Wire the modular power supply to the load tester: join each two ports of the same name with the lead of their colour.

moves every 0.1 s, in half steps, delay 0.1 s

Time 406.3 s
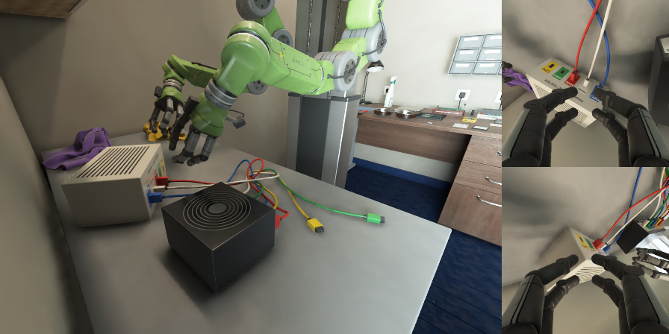C524 R432545421497567425581458459018t518483646i518517647m482517647r482483646e502516502 L461544370440579515536543417023t518519646i518480646m482481647r482519646e554505414

B466524503
B466524503
L508496501 B473519503
B487509501
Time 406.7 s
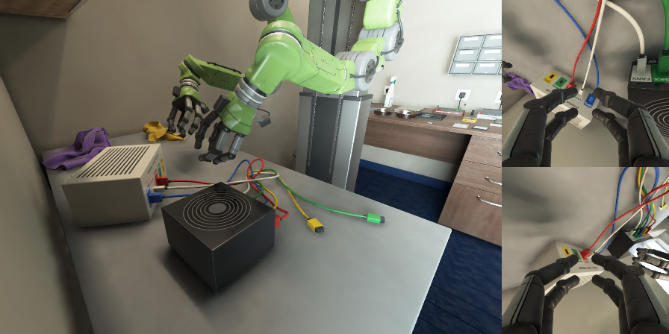C524 R449544423497566425582458460018t518483646i518517647m482517647r482483646e517516504 L478544372440578514536543417023t518519646i518480646m482481647r482519646e570505417

hold
hold
hold
hold
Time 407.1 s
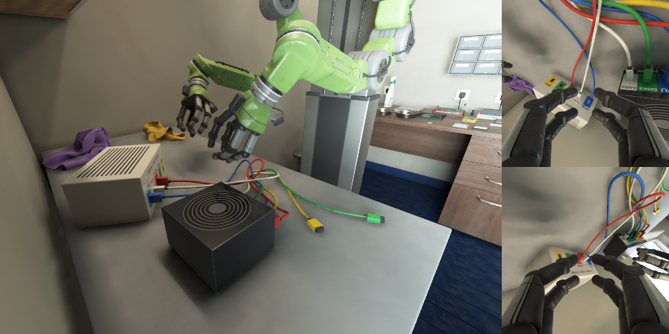C524 R451545423498567425582458460018t518483646i518517647m482517647r482483646e520516504 L481544372440579514537543417023t518519646i518480646m482481647r482519646e573505417

hold
hold
hold
hold
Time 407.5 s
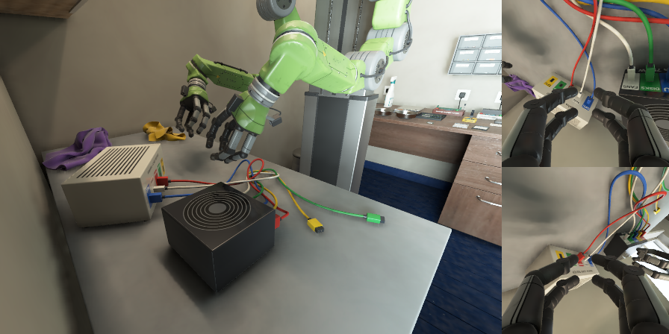C524 R452544423498566425582458460018t518483646i518517647m482517647r482483646e521516505 L481544373440578514537543417023t518519646i518480646m482481647r482519646e574505417

hold
hold
L516500500504494496500t500502500i500498500m500498500r500503500
L536502496507486491500
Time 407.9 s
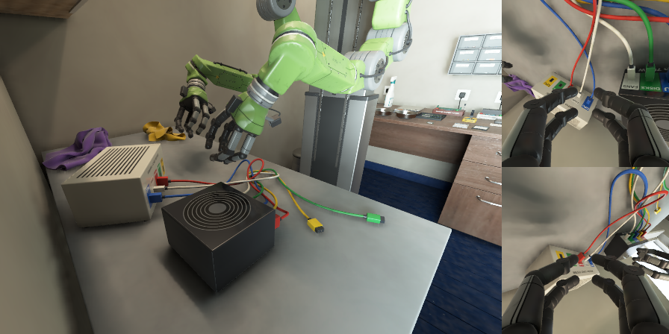C524 R451545423498567425582458460018t518483646i518517647m482517647r482483646e520516504 L480544372440579514537543417023t518519646i518480646m482481647r482519646e573505417

L555506492510476485500m500498500
L567512489512470479500
L577514486514464476500
L583516485515458474500
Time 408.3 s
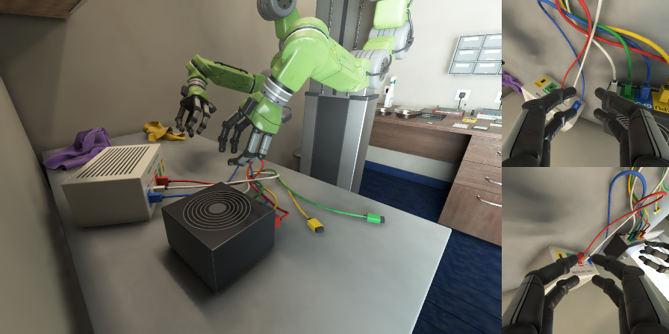C524 R452544423498566425582458460018t518483646i518517647m482517647r482483646e521516504 L491546370446584511554544428027t518521646i518479646m482479647r482522647e577504419

L587516484515456472500
L589516484513454472500
L591518484511454475500e522500518
L589518486509454475500e520504518
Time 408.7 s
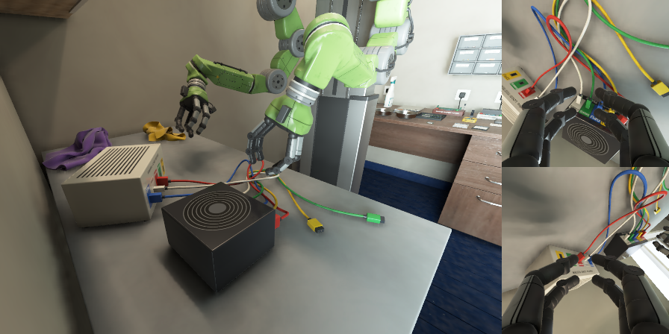C524 R451545423498567425582458460018t518483646i518517647m482517647r482483646e521516504 L509550367460592505580537454027t518521646i518479646m482479647r482522647e582502423

Re500498500 L589516484505452475500e518510516
L589516484503452475500e516508516
Re500498500 L589518484504452477500e514514517
L589518484502450478500
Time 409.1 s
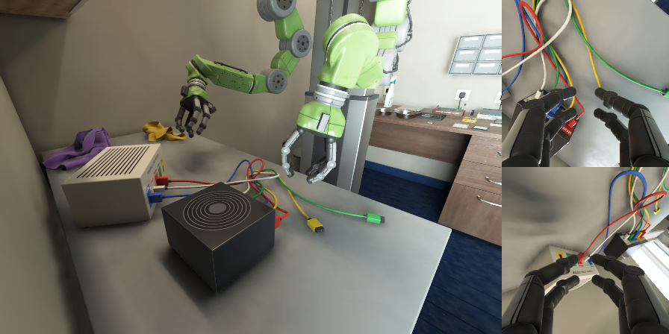C524 R452545423498567425582458460018t518483646i518517647m482517647r482483646e521516504 L529554363475597499596524486027t518521646i518479646m482479647r482522647e587503427

L502498502500500500500
hold
L478494504
hold
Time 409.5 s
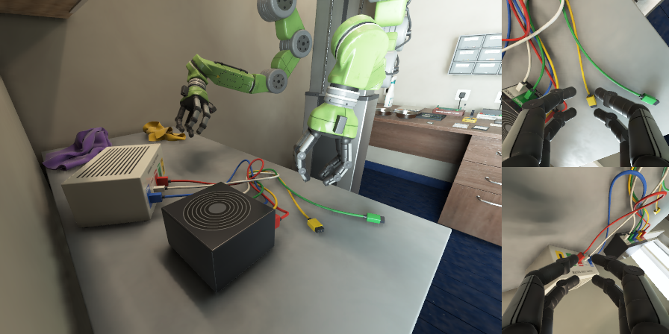C524 R452545423498567425582458460018t518483646i518517647m482517647r482483646e521516504 L533554362479598497598521495027t518521646i518479646m482479647r482522647e588504428

hold
hold
hold
hold
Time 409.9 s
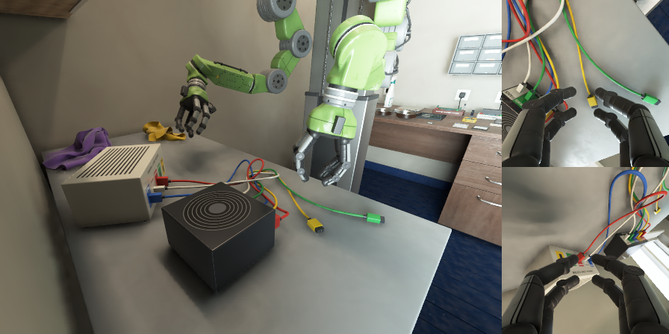C524 R452545423498567425582458460018t518483646i518517647m482517647r482483646e521516504 L533555362479598497598520495027t518521646i518479646m482479647r482522647e587504428

hold
hold
hold
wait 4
Re500498500 L530506497499486494500e505510506
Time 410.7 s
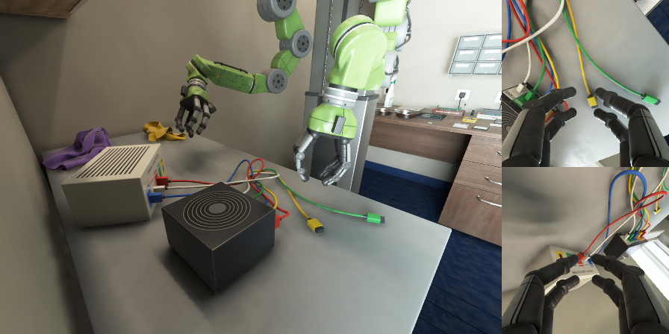C524 R452545423498567425582458460018t518483646i518517647m482517647r482483646e521516504 L533555362479598497598521495027t518521646i518479646m482479647r482522647e587504428

L557510492498470486500e509514511
L502498502500500500500e500500500
hold
hold
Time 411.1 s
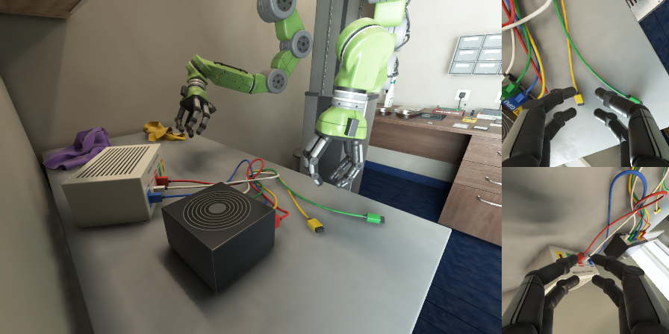C524 R452545423498567425582458460018t518483646i518517647m482517647r482483646e521516504 L538555362483598496598517502027t518521646i518479646m482479647r482522647e588506429

hold
hold
hold
Le500508498
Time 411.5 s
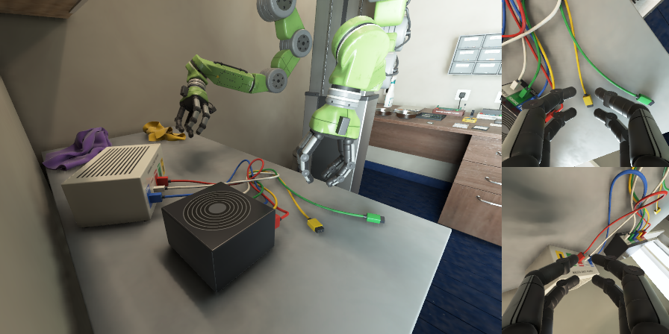C524 R452545423498567425582458460018t518483646i518517647m482517647r482483646e521515504 L535555362481598497598519499027t518521646i518479646m482479647r482522647e588505429

hold
hold
hold
hold
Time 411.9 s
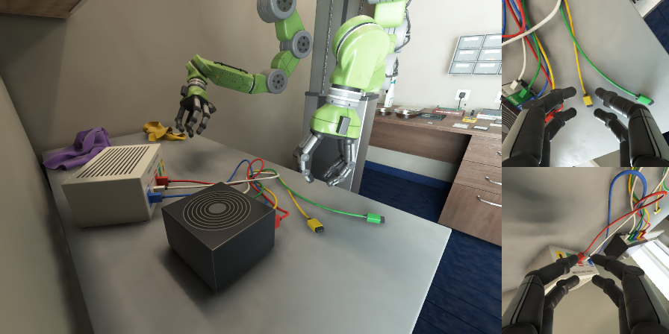C524 R452545423498567425582458460018t518483646i518517647m482517647r482483646e521516504 L535555362481598497598519499027t518521646i518479646m482479647r482522647e588506428

hold
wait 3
Re500498500 L555512492499470488500e509516511
L609522482497440476500
L502498502500500500500
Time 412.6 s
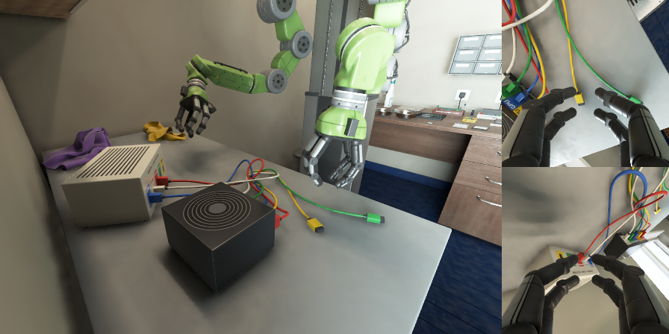C524 R451545423498567425582458460018t518483646i518517647m482517647r482483646e521516504 L543557360487599494598513513027t518521646i518479646m482479647r482522647e588507429

hold
hold
hold
hold
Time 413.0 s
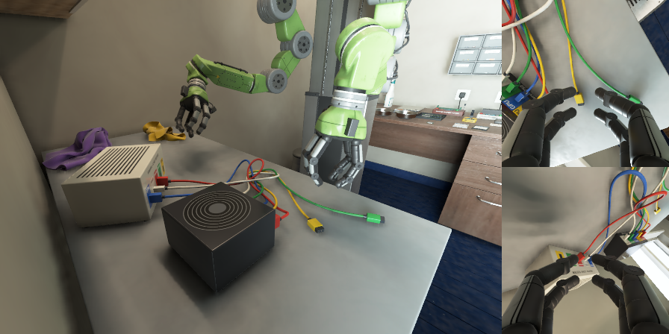C524 R452545423498567425582458460018t518483646i518517647m482517647r482483646e521516504 L540556361485599495599515507027t518521646i518479646m482479647r482522647e588508429

L504498502500498500500
L510502499500492500500
L518504496502482498500
L529508493503470494500
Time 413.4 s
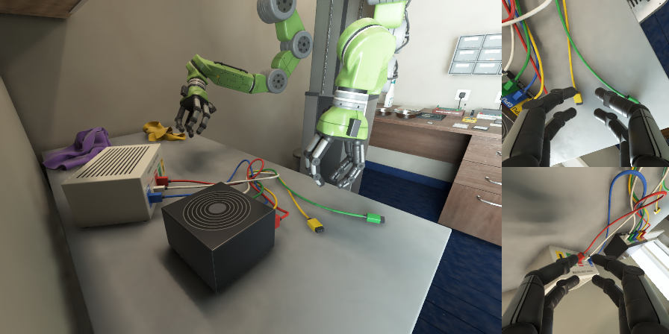C524 R452545423498567425582458460018t518483646i518517647m482517647r482483646e521516504 L541556361485599495598515511027t518521646i518479646m482479647r482522647e589508429

L539510492505460491500
L545514491505454491500
L549514489503450490500
L551514486503448490500
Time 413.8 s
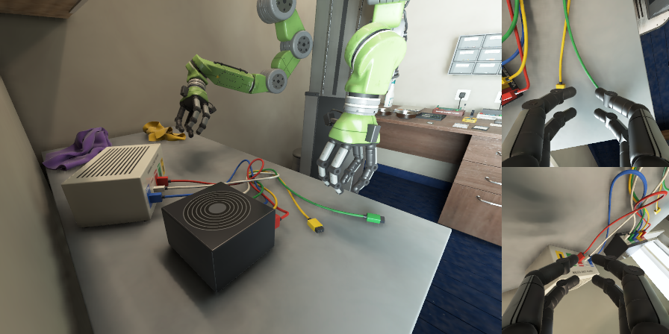C524 R452545423498567425582458460018t518483646i518517647m482517647r482483646e521516504 L549559359493600495591509540027t518521646i518479646m482479647r482522647e589507430

L551514486501446490500
L553514486499446488500
L551514488499448488500
L547514489497452490500
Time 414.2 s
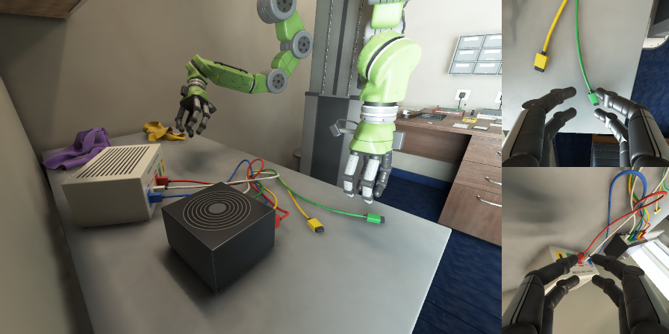C524 R452545423498567425582458460018t518483646i518517647m482517647r482483646e521516504 L560562355503600495569502572027t518521646i518479646m482479647r482522647e589506429

L541512491497456490500
L536510494497464492500
L527506493495472494500
L522504496497480494500
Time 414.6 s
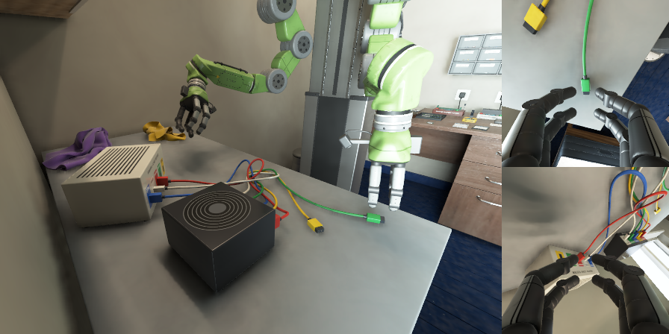C524 R452545423498567425582458460018t518483646i518517647m482517647r482483646e521516504 L569565353510599495544500590027t518521646i518479646m482479647r482522647e589506429

L514502498498486496500
L508500499
hold
hold
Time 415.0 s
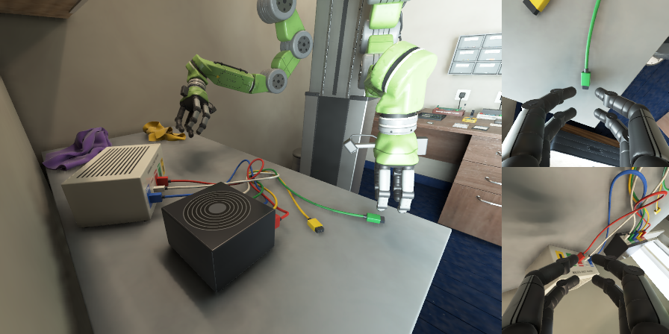C524 R452545423498567425582458460018t518483646i518517647m482517647r482483646e521516504 L571565353512599495536500593027t518521646i518479646m482479647r482522647e590506428

hold
Re502486502 L500518502t500501500i500499500m500499500e500494500
Re502484502 L500534502500500498500e500502500
L500542502
L502544502
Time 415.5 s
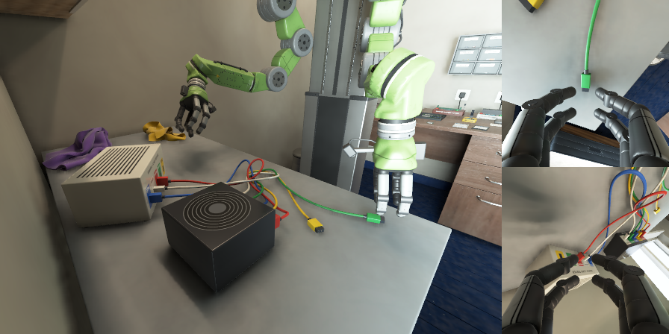C524 R451544423498567425582458460018t518483646i518517647m482517647r482483646e521514504 L571569353513599495536500593028t518522646i518478646m482478647r482522647e589506428

L502532502
L502520502
L500508502
hold
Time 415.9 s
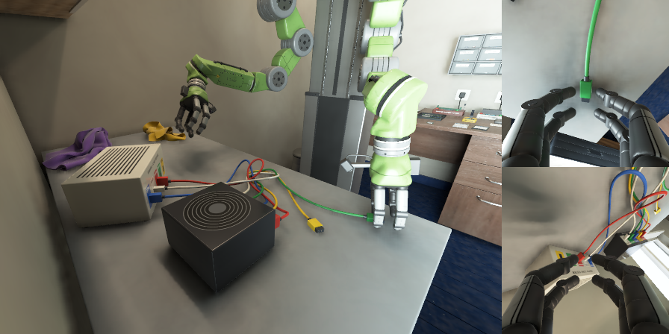C524 R452545423498567425582458460018t518483646i518517647m482517647r482483646e521514504 L571576352513599495536500593028t518522646i518478646m482478647r482522647e589508428

hold
Li500500501
Lt501498501i500501501m500504500r500497500
Lt500496500i500504500m500506499r500495500
Lt500495500i500504500m500506500
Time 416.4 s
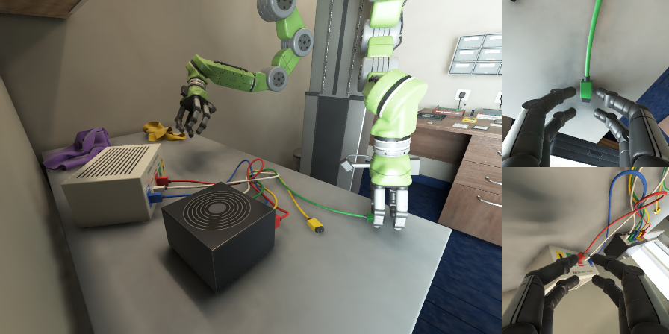C524 R452545423498567425582458460018t518483646i518517647m482517647r482483646e521514504 L571576352513599495536500593028t518522647i518478647m482480647r482521647e589508428

Lt500494500i500505500m500505500r500495500
Li500504500m500505500r500495500
Lt500495500i500504500m500505500r500495500
Lt500495500i500505500m500505500r500495500
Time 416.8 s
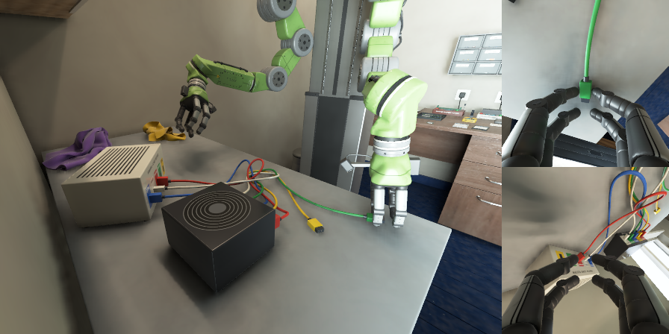C524 R452545423498566425582458460018t518483646i518517647m482517647r482483646e521514505 L571576353513599495537500593018t518517647i518483646m482486647r482515647e589508428

Lt500495500m500505500r500495500
Lt500499500i500499500m500505500r500495500
Lt500500499i500499500m500505500r500495500
Lm500505500r500495500
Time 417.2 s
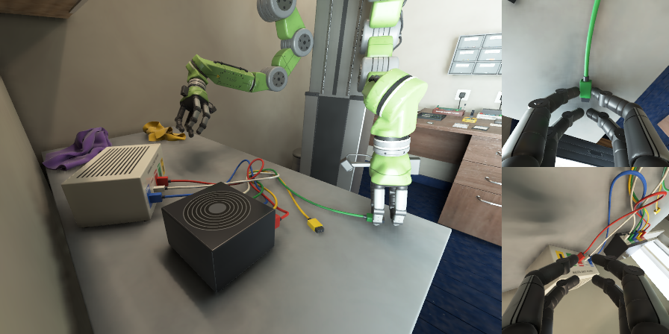C524 R452545423498566425582458460018t518483646i518517647m482517647r482483646e521514505 L571576353513599495537500593015t518515647i518484647m482492647r482509647e589508428

Lt500492497i500510497m500509496r500491496
Lt500478491i500527487m500526484r500475484
Lt500468482i500541473m500538469r500462470
Lt500468480i500544469m500541466r500460467
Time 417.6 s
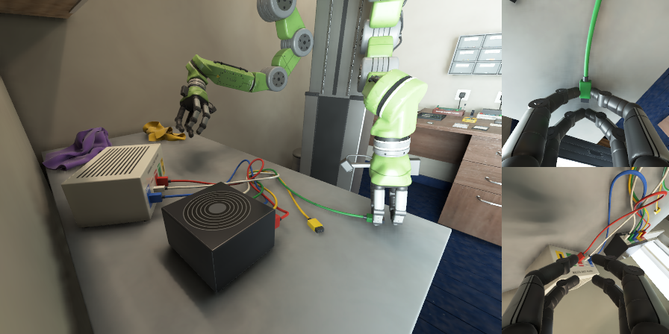C524 R452545423498567425582458460018t518483646i518517647m482517647r482483646e521514505 L571576352513599495536500593011t518512646i518486646m482495646r482505645e589508428

Li500545469
hold
Li500544469
hold
Rt500497500i500503500m500503500r500497500
R504498496497502494500 L502490502502504500500
R507498489495504489500m500502500r500498500 L498474504502508502500
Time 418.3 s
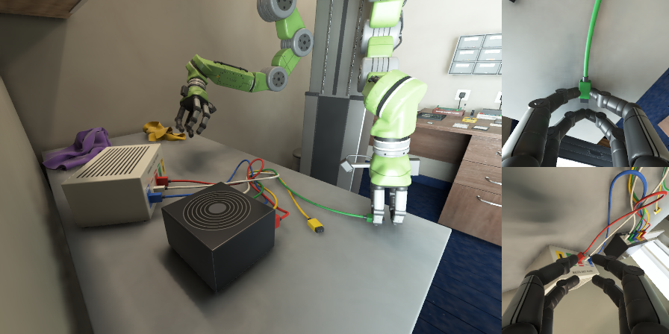C524 R452545423498567425582458460019t518482646i518518647m482518647r482482646e521514504 L571576353513599495536500593010t518512645i518486646m482496645r482505645e589508428

R508498483492504485500 L483458510504518504500t501472484i500542472m500537471r500463472
R510498481490506483500 L462450520507528507500t501477488i500535480m500531479r500470480
R512498477490506479500 L439454531511540511500t500483493i500527487m500523487r500477487
R513496472489506475500 L420462539511548513500t500481491i500530485m500526484r500475485
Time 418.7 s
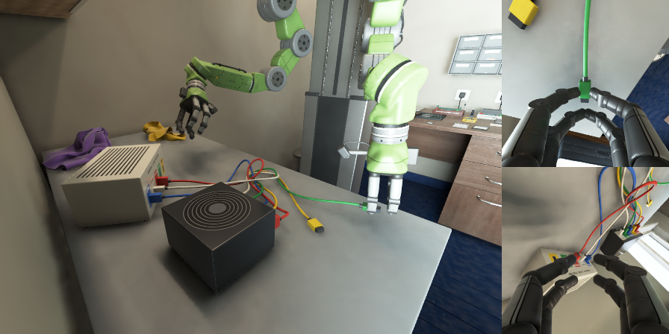C524 R453544419502563422575448460024t518480647i518520647m482520647r482480647e520514504 L567569355510599496548499588010t519512646i518486646m482496645r482505645e589506429

R513498470489508471500e491498495 L412468544511550513500t500477488i500534481m500530480r500470480e491496495
R515498468486508467500e496496496 L410470544512550515500t500473485i500537477m500534475r500467476e489504491
R516496466486506467500 L408470542510552517500t500470482i500540473m500537471r500463472
R514496466489506469500 L410470544508552517500t500468480i500544469m500540467r500460468
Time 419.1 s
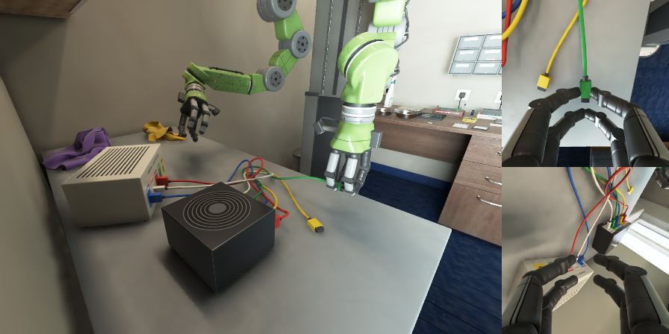C524 R456544412510555417560430461024t518480647i518520647m482520647r482480647e517513502 L549561363500600502576499565010t519513646i518487646m482496646r482505645e588504428

R515500468491504471500 L410470544506550519500
R515500468491504473500 L408472542506550519500
R513504468494504479500 L405476535504550520500
R511508471496502486500 L400480525502548520500
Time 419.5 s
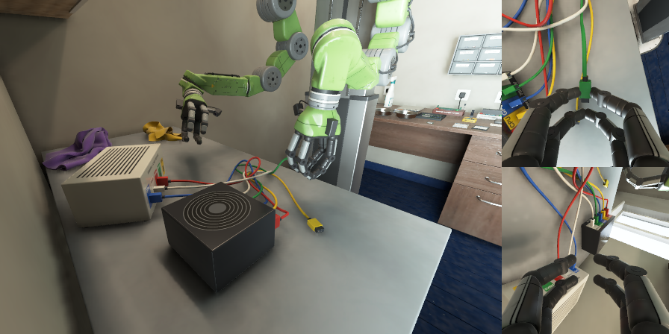C524 R459543405518545413542416465024t518480647i518520647m482520647r482480647e514513500 L529556372490599508594507533010t519512646i518487646m482496645r482505645e584503426

R509506473497500490500 L397486515502544520500
R510508477497500492500 L396488507500542520500
R506506481 L398490503498542520500
R505506487 L398492503498540520500
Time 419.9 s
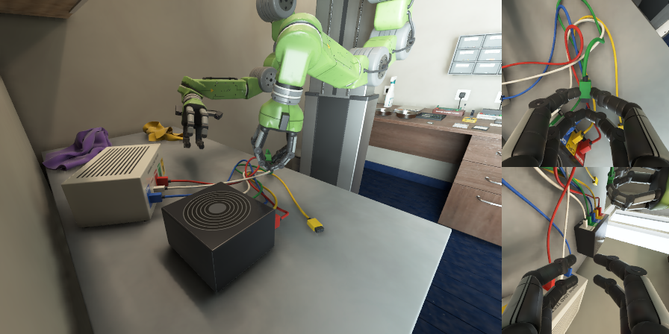C524 R461545398521542412534412466024t518480647i518520647m482520647r482480647e511514498 L507552375480597514598520500010t519512646i518487646m482496645r482505645e575502419

L396492503496540523500
L396490503494540523500
L398490503492540523500
L400490503492538523500
